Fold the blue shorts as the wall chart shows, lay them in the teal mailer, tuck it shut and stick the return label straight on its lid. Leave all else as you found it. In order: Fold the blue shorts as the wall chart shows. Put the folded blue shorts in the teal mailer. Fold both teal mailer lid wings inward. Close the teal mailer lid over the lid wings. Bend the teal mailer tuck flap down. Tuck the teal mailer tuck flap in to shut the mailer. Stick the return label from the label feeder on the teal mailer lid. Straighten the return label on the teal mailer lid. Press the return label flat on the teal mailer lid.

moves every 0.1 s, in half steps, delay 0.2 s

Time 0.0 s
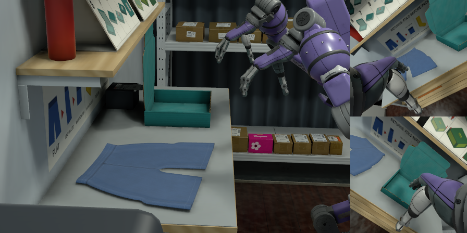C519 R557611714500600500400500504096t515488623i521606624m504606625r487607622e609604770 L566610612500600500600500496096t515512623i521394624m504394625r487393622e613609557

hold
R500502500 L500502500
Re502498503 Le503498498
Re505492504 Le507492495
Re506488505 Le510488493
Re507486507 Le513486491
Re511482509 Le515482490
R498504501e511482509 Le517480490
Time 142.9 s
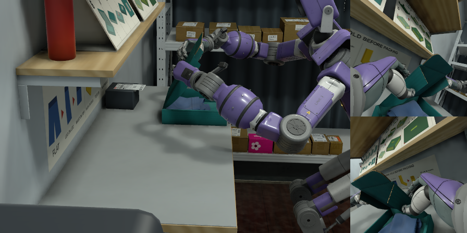C519 R519620766486546412406466497027t515526625i521568625m504568625r487568622e616631831 L514619702508535593586545475027t515474624i521433626m504432625r488435622e591645619

R498494528t500495500i500504500m500504500r500505500 L494494475t500500499i500499500m500499500r500498500
R498492528m500504500 L493492473t500501500i500498500m500498500r500497500
R498490528 L495490472t500503500i500497500m500497500r500496500
R500490527 L498490472t500503500i500496500r500494500
R502490523 L498488477
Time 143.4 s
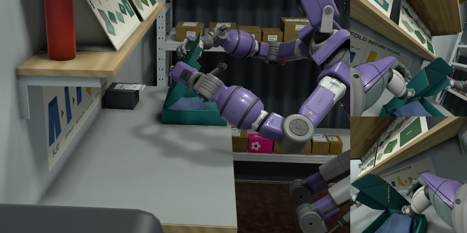C519 R519619773486546412406466497035t515522625i521572625m504572625r487572622e617630832 L513618695508535593586545476029t514475624i521432626m504430625r488433622e591644618

R503492518 L499490481t501502500
R501494512
L499498496
hold
hold
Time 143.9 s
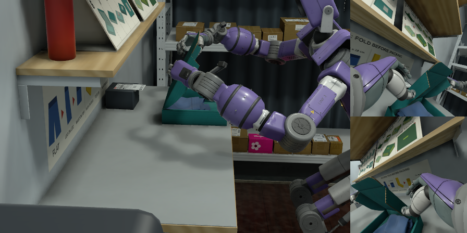C519 R519617778486546412406466497036t515521625i521572625m504572625r487573622e618629833 L512616690508535593586545476035t515478624i521428626m504428625r488428622e592643616

L509482496496494501500
L517462490490490503500
L525450490485486503500
L527446493484482502500
L527440500482480503500e518428456
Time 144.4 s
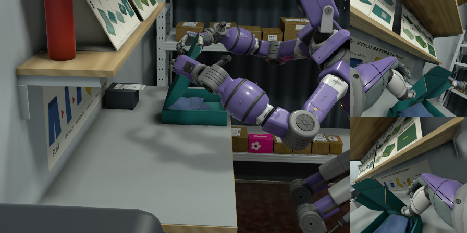C519 R519617778486546412406466497036t515521625i521572625m504572625r487573622e618630832 L515609689501541591587545478035t515478624i521428626m504428625r488428622e594636611

L527440510480480502500i500501500m500499500r500501500
L525442532478478503500t500495499i500503499m500501500
R500500500 L522450553478478503500t500498500i500503500r500503500
L518464568482480503500t500497500i500502500m500501500
L512482572487484502500t500492499i500505499m500502500r500504500
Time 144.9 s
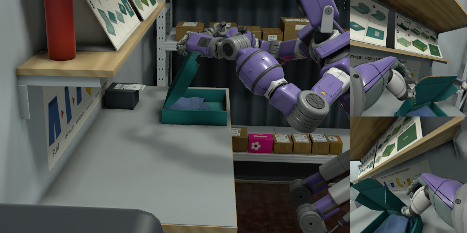C519 R519617778486546412406466497036t515521625i521572625m504572625r487573622e618630832 L522595694483558580589544487031t515476624i521431625m504429625r488429622e593620605

L508494573491488501500t500498500i500502500m500504500
L505498573494492502500t500498500i500502500m500501500r500503500
L503504564t500502501i500500501m500501501
L501508550t500500501i500501500m500501500
L500506527t501491498i500505499m500504499
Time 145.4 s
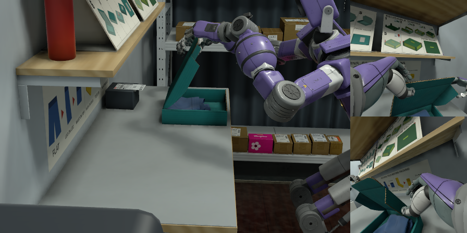C519 R519617778486546412406466497036t515521625i521572625m504572625r487573622e618630832 L524593713475563573589544492024t515472624i521434625m504431625r488434622e579618618

Lt500499500i500501500m500501500
Lm500501500
hold
Lt500499500i500502500m500502500r500503500
L499504498t500497500i500503500m500504500r500504500
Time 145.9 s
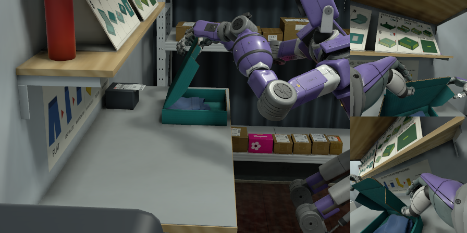C519 R519617778486546412406466497036t515521625i521572625m504572625r487573622e618630832 L524593717475563573589545492021t515471624i521435625m504434625r488434622e577619621

L499506498t500496500i500505500m500504500r500506500
L500504500t500496500i500505500m500505500r500506500
Lt500496500i500505500m500505500r500506500
Lt500496500i500505500m500505500r500506500
Lt499497500i500505500m500505500r500506500
Lt499496500i500506500m500505500r500505499
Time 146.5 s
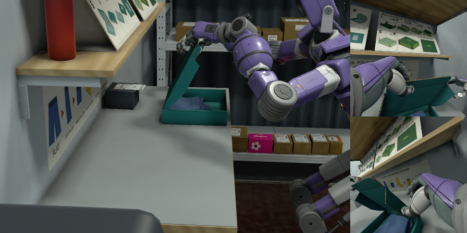C519 R519617778486546412406466497036t515521625i521572625m504572625r487573622e618630832 L524594716475563573589545492008t516465624i521442626m504441625r488443622e577619620

Lt500496500i500505500m500505500
Lt500499500i500502499m500501500r500501499
Lt501492497i499505497m500501499r500502499
Lt502484494i499509496m500503498
Lt503477491i499510495m500504498r501503499
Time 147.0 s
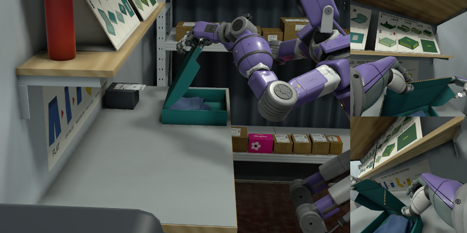C519 R519617778486546412406466497036t515521625i521572625m504572625r487573622e618630832 L524594716475563573589545492001t515463625i521449626m504447625r487447622e577619620

Lt503478491i499509495
Lt503477491i499511495m501504498
Lm501505498r500502499
hold
hold
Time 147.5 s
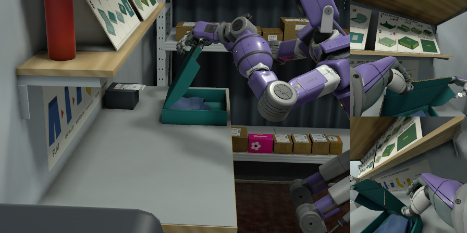C519 R519617778486546412406466497036t515521625i521572625m504572625r487573622e618630832 L524594716475563573589545492000t515461624i521449626m504448625r488448622e577619620

L500502500500500507500
L503502500500500514500
L507504500503500522500
L507506500502500528500
L507506500503500532500
L507506500501500533500t501480492i499515494
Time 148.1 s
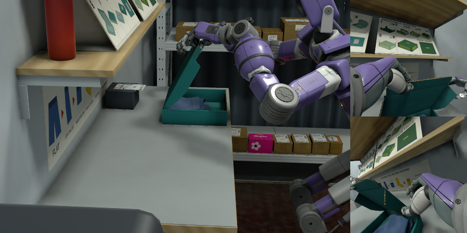C519 R519617778486546412406466497036t515521625i521572625m504572625r487573622e618630832 L524595716467559574583556493000t516460624i521448626m505448625r488449621e580624619

L507508500503502535500e523536491
L506510501504502534500e524540495
L506510501503500532500
L506510501503500535500t499482492i497518492
L504512502503500535500
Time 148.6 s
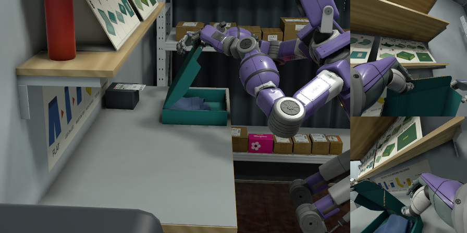C519 R519617778486546412406466497036t515521625i521572625m504572625r487573622e618629832 L526596716451544576562578495000t517459624i523446627m505449624r488450620e586634617

L504512502503500535500t497481492i495516493
L503510500503500535500t495479491m500501499
L503510500503500535500
L502510499503500532500t496480492i496517493m500502499
L500510500504500529500
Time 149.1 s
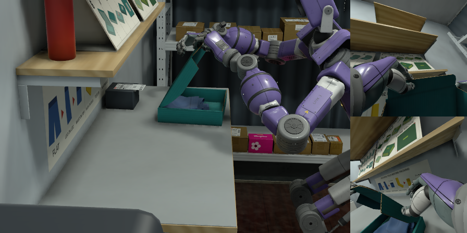C519 R519617778486546412406466497036t515521625i521572625m504572625r487573622e618630833 L526598716440525576535594497000t519460624i523445627m505450624r488450620e592650622

L500508500503500525500
L500508500502500520500
L500504500502500513500t494480492
hold
L498500501500500503500
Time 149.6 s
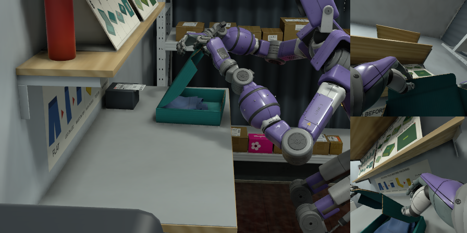C519 R519617778486546412406466497036t515521625i521572625m504572625r487573622e618630832 L527600716437509577514599499000t520461624i526445627m505451624r488450620e597660629

hold
Lt492480492m500501500
hold
R501502504504502499500 L500500500500502497500
R500502510506504498500 L500500500500504493500
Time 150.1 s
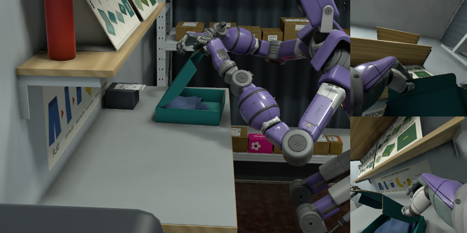C519 R519617778486546412406466497036t515521625i521572625m504572625r487573622e618630832 L526600716436509577513599499000t520461624i526445627m504450624r488450620e597660629

R500502514508504497500 L501498502499504491500i494519492
R499504516509504496500i500501500m500501500 L500498503499504491500
R500506517511506495500 L500498503497504490500
R500508517511506495500t500499500r500501500 L498498501498506487500
R499508516514506495500 L498498501498506484500t494482492m500503498
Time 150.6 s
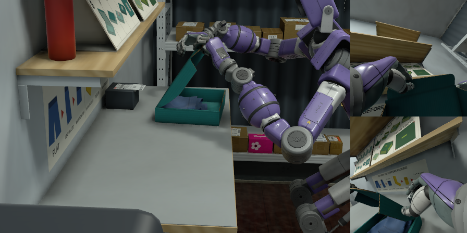C519 R519618781484552416405468498036t515521624i521573625m504573625r487573622e619626834 L527600717440515579521598497000t517460624i522444627m504450625r488450620e595654624

R497508517514508495500i500501500m500501500 L498498501498506484500
R497510517514508495500 L498500501498504484500
R496510515514508495500t500499500r501501500 L497500502497504482500t495483493i498521491
R496512512515508494500 L497498502496504481500
R494514509517506496500t500498500i500501500m500501500r500502500 L497498502496502481500e487452478
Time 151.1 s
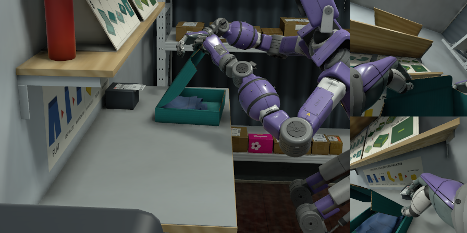C519 R519621786482562424404473501038t515521624i521574625m504574625r487574622e620623835 L527600717447526581536593494000t516459624i521445627m504449625r488450620e591644618

R492516503519504496500 L494498502496500481500
R493516500520504498500i500501500m500502500 L491498501495500479500
R492516499520504501500i500501500 L490496500495500479500
R490518500520504501500t501499500i500501500r500501500 L488496501497500478500
R489522498523502501500i500501500 L487494502495498476500m501505497
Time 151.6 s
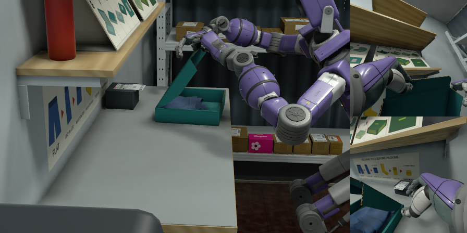C519 R517625788481575437403476502041t514519624i521575625m504575625r487576622e618621835 L526599717455538581553584490000t514459624i518446626m504448625r488450621e588632614

R489520498523500501500t500498500i500501500m500501500r500502500 L487494502494498477500
R487524499524500503500i500501500 L482492503495500479500
R486524498524500503500t500498500i500502500m500501500 L480490502497500478500
R486524498524500503500 L473488504497500478500
R484526499524500503500m500501500r500501500 L469486505495500479500
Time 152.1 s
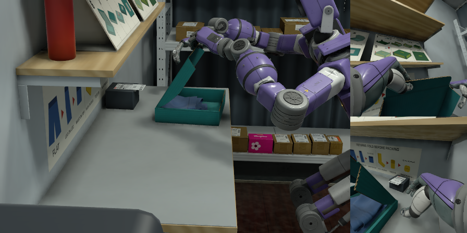C519 R514631788479586454403475498045t515517624i521576625m504577625r487578622e615621834 L523597718463550579569571487000t514460624i518447626m505448625r488449621e583621614

R483526497524498503500t500499500 L465486505496500481500
R483526497522498504500t500499500i500501500m500502500r500502500e485498493 L457484506497500482500
R484526499522498504500t500499500r500501500 L451484507
R484526499520498503500t500499500i500501500r500501500 L450484509500498500500e478480525
R483526497518500502500t500499500i500501500 L453490509501498509500
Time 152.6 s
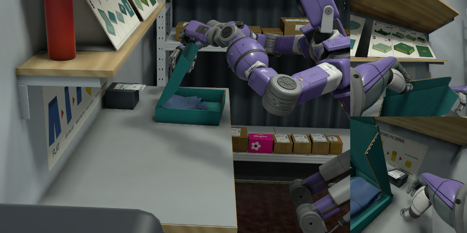C519 R510639788477594473404474491048t515516624i521578625m503579625r487579622e611621832 L514592719474558577581557485000t514460624i518447626m505448625r488449621e577612619

R484524499518500502500t500498500i500501500m501501500r500501500 L459494507502500516500
R486522498517500503500t500499500 L465498505502500516500
R486522498517500503500t500499500i500501500m500501500r500501500 L472500505502500516500
R488520496514500502500 L481502504502500513500
R489516498511500502500 L485504503504500512500
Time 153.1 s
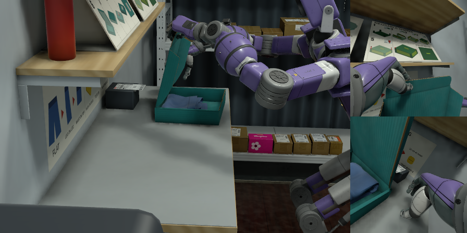C519 R506645789475596490405474486051t515514624i521579625m504580625r487580622e607623829 L504589721468554578575564486000t514460624i518446626m505448624r488450620e574611623

R494510502 L490504503
hold
hold
R499500498
R502498499t500501500r500499500
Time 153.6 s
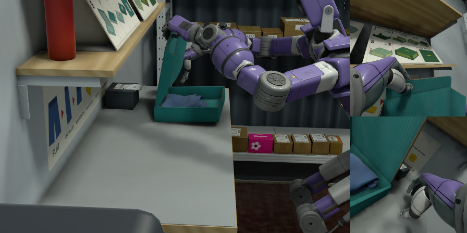C519 R504648789474596496405474484051t515514624i521580625m504580625r487580622e605623828 L501589722465551579571569487000t514460624i518446626m505449624r488450620e573613624

R515488494499506496500t500505500i500497500m500499500
R530476486501512492500t500503500i500498500m500498500r500498500
R541470478502516489500t500503500r500497500
R548468474501518487500t501509499i500495500m500496500r500495500
R554476469500520486500t500503500i500496500m500495500
R555486464500520486500t500504500m500498500r500496500
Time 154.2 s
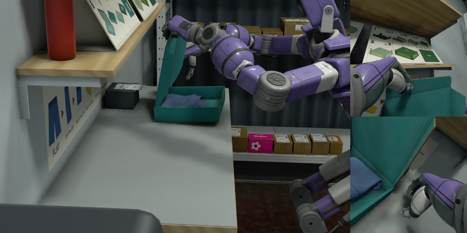C519 R513642784481598499402481495043t515519624i521577625m504578625r487577622e605620829 L501589722465551579571569487000t514460624i518446626m505449624r488450620e573613624

R555496456500520486500t499500500i500499500m500498500
R553500450499518488500t500501500i500499500r500497500
R547506449500514490500t500508498i500495499m500497499
R543512450500512490500t500502500i500496500m500496500r500497500
R538516453500510490500t500503500i500499500m500499500
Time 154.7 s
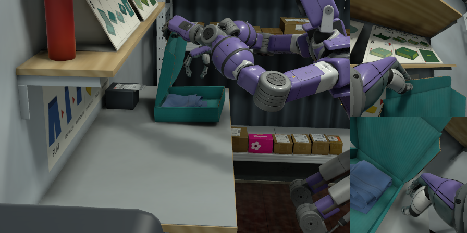C519 R528640773491600500401491512034t515524624i521572625m504573625r487572622e601620826 L501589722465551579571569487000t514460624i518446626m505449624r488450620e573613624

R530516462500508493500t501508499i500496500m500497500 Lt496483493i502519492m499504498
R515510477t500499500i500501500m501500500
R504504492500502497500t500505499i500496500m500497500
Rt499494501i500501500m500499500 Li503520491
hold
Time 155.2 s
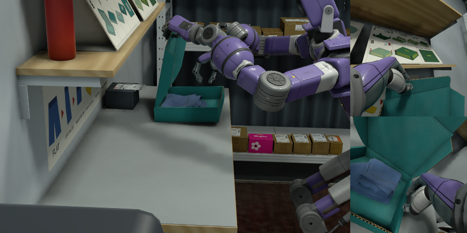C519 R535643765496600501402496519026t515529623i521569625m504570625r487570622e596621822 L501589722465551579571569487000t513460624i516446626m504449624r488450620e573613624

Li502520492m501503499
Lt494483493i499517494m501502500
Li499519492m500502499
R497502500
L498502501500500503500i498516493
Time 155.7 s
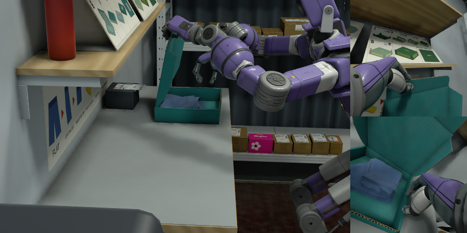C519 R535643765496600501402496519030t515525624i521569625m504569625r487570622e596621822 L501589722465551579571569487000t516460624i522445627m504449625r488450620e573613624

hold
hold
hold
R498502501500498500500
R498506504500496500500
R497508507500494500500
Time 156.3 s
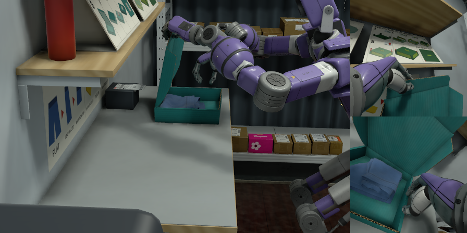C519 R534644764496600501402496518030t515525624i521569625m504569625r487570622e596621822 L501589722465551578571569487000t516460624i523445627m504449624r488450620e573613624

R497508507500492500500
R499510506 Li496517493
R501512504
R501512504
R500510503 Li501520491m501504498r500502499
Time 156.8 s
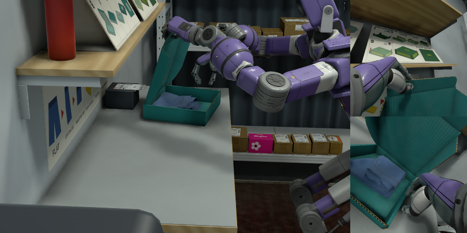C519 R534646766496600501401496514030t515525624i521569625m504569625r487570622e599622824 L501589722465551579571569487000t514460624i519446626m503448625r488449621e573614624

R500510500
R500510500
R500508500 Li497514494r500501500
R501508502
R501508502i500500501
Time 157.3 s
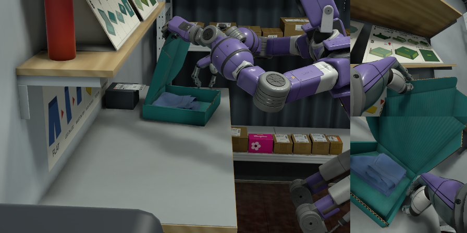C519 R534648766496600501401496513030t515525624i521569625m504569625r487570622e599623824 L501589722465551579571569487000t515461624i524447626m504449625r487450620e573614624

R500508500 Lt497482493i499517493
R500510500i499500501
R500500500500500500500 L500500500500500500500
Li496514494r501501500
hold
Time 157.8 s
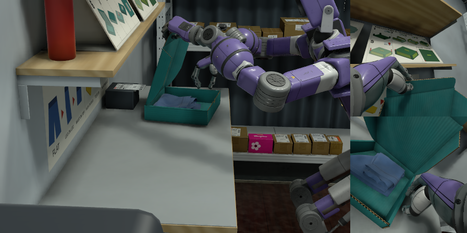C519 R534649766495600501401495514029t515524624i521569625m504569625r487570622e600623824 L501589722465551578571569487000t515461625i524447626m504449624r487450621e573614624

hold
Li497516493
hold
hold
R503500500i501501499 Lt499482492i500518492r500502499
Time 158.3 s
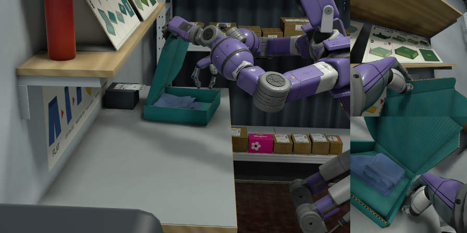C519 R534649766495600501401495513030t515524624i521569626m504569625r487570622e600623824 L501589722465551578571569487000t513461624i520447626m504449625r488450621e573614624

R509490496500502500500i501502499r500501500 L498502501499504498500
R517478493500504500500t500499500m500501500 L497502500499508498500t499482493i499517493
R522474487501506502500i500501500 L499502498500510497500i496513495
R523478481501506502500t500498500m500502500r500501500 L499502498500510497500
R522486469501508502500 L497500500499508498500
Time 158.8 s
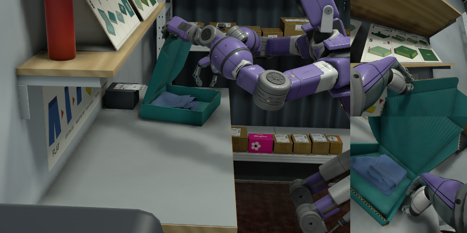C519 R536646765495600501401495516031t515524624i521571625m504570625r487570622e599622824 L501590722468552579571568484000t515462624i525449626m504449624r488451621e573611624

R523496459501510504500t501498500i500501500m500502500r500502500e470492475 L497500500499506498500
R521502451501510504500e464480469
R521502443501510504500e457470464 L502500499500502500500t498480492i496514494m500502499
R516504442501508502500e454470456
R509506447501506502500e460474460
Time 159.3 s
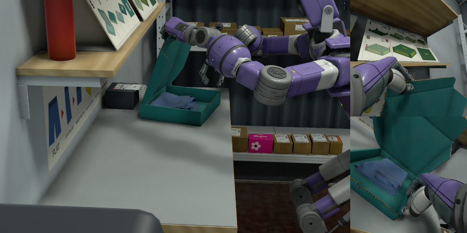C519 R542644755492600502403492524035t515522624i521572625m504572625r487572622e590618817 L501590722474553581572567480000t515462624i524448626m504449624r488451621e574608623

R503514456e470478468 Li498515493
R502518464e478482472 L500498500
R501512480e489490488
R500506493
hold
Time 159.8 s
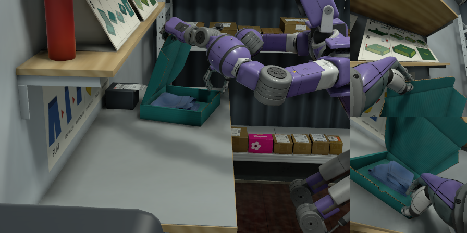C519 R544647743491599503404490527035t515521624i521572625m504572625r487573622e582613809 L501590722474553581572566479000t515462624i525448626m504449624r488451621e573608623

hold
R499508498t500501500i500499500m500499500r500499500
R499520498t500506499i500498500r500495500e501496502
R499528498t500502500i500499500m500498500r500498500e501488502
R499528498t500504500i500497500m500496500r500495500e501488504
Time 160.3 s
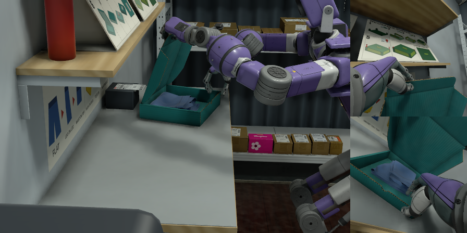C519 R544649742491600503404490527033t515523624i521571625m504572625r487571622e582613809 L501590722474553581572566480000t515462624i525448626m504449624r488451621e573608623

R500526497i500497500m500496500r500495500e499496498
R500522500t500503500i500496500m500495500r500495500
R500516500t500503500i500496500m500496500r500495500 Lt499481492i495515493
R500510500t499503500i500496500m500495500r500495500
Rt499503500i500496500m500495500r500495500
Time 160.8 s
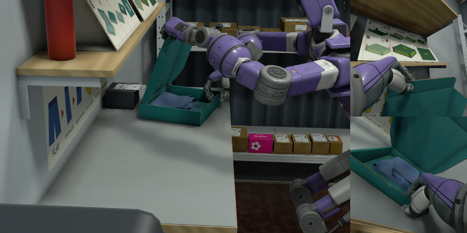C519 R543656742491600503404490527023t516528624i521566625m504565625r487564622e582612809 L501590722474553581572566480000t515462624i525448626m504449624r488451621e573608623

Rt500503500i500496500m500495500r500494500
Rt500504500i500496500m500495500r500494500
Ri500496500m500495500r500494500
Rt500504500i500496500m500495500r500494500 Li495516493
Rt500504500i500496500m500495500
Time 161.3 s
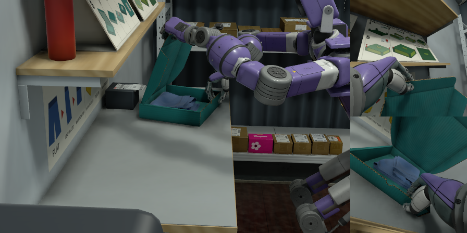C519 R543656742491600503404490527011t515533624i521560625m504558625r487555622e582612809 L501590722474553581572566480000t516462624i525448626m504449624r488451621e573608623

Rt500504500i500496500m500495500
Rt500504500i500496500m500496500 Lt498480492i492516492r500502499
R501500502t500499500i500496500
Rt500501500i500496500
R503500500t501517494i499492496m500495497r500497500
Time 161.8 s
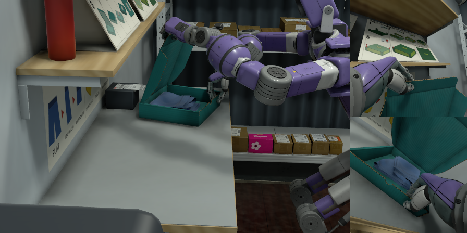C519 R543656742491600503404490527001t515537624i521554625m504552626r487551622e583612809 L501590722474553581572566479000t515462624i522449626m504449624r488451621e573608623

Rt504532485i498485492m501491495 Lt501480492i498515493
Rt505539478i498480489m501488493r502493497
hold
Rm501487493r502491496
Rr501492496
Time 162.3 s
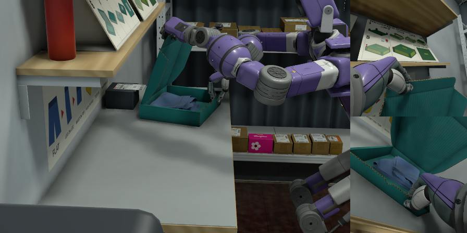C519 R544656742491600503404490527000t515540623i520552624m504551625r488550622e583612809 L501590722474553581572567479000t513462624i519448625m504449624r488451621e573608623

R498502501m502488493
R498508501
R498512501
R500512500
hold
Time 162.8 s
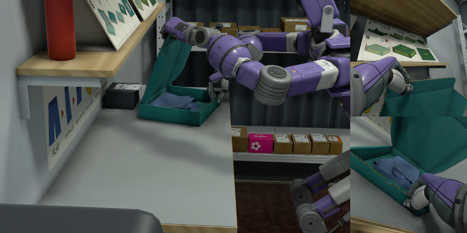C519 R543657742490599503404490527000t516540624i521552624m506551625r487549622e583613809 L501590722474553581572567479000t513462624i519448625m504449624r488451621e573608623

hold
Lt503480493i501515494
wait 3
L498506501505500511500
L498512504510500525500t504472487i497521490m501506497r501504498
L500512503512500531500t504470485i497523488
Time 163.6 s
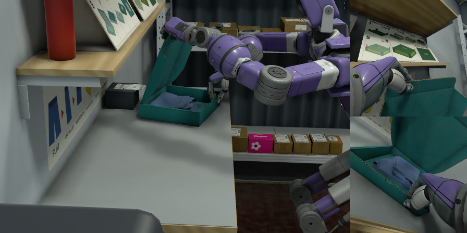C519 R543657742490599503404490527000t516540624i521552624m506551625r487549622e583613809 L501590722473552581571568480000t514461624i522448626m504449624r488451621e574610623

L504508502511500534500t504469485
L503506500511500534500i498524488m500506497
Rt504536479r502491496 L502506499512500531500r500502499
L500506500511500529500
L500508500510500527500
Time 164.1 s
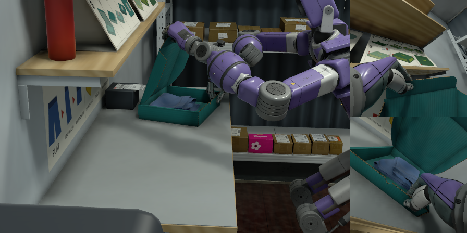C519 R543657742490599503404490527000t516540623i521552624m506551625r487549622e583613809 L501592722461534586549586488000t516460624i521446626m505449624r488452620e575624625

L498508501510500525500
L498506501510500525500t501470486i497526487
L497508502509500523500
L497508502508500519500
L494508502507500517500
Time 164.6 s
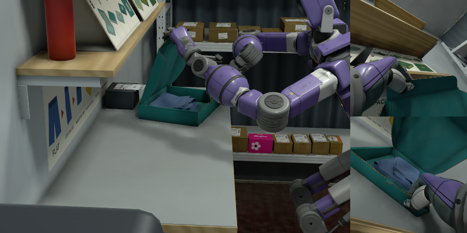C519 R543657742490599503404490527000t516540623i521552624m506551625r487549622e583613809 L501593722455517588528596495000t517460624i522445627m504450624r488453620e576632628

L494510502505500514500
Rt504536480i499481490m499487493r502490495 L494508502504500509500
hold
hold
Lt500472486
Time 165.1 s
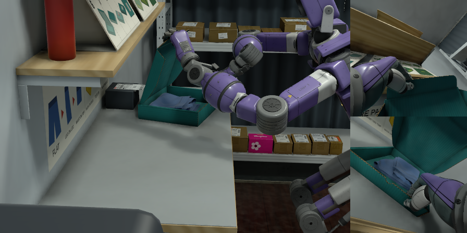C519 R543657742490599503404490527000t516540623i520552624m505551625r487549622e583613809 L501594722454508589517599500000t517460624i522444627m504450624r488453620e575634630

L497506502
L497510502502500503500
L497512502503500508500
L495514503504498512500
L491516504505498514500
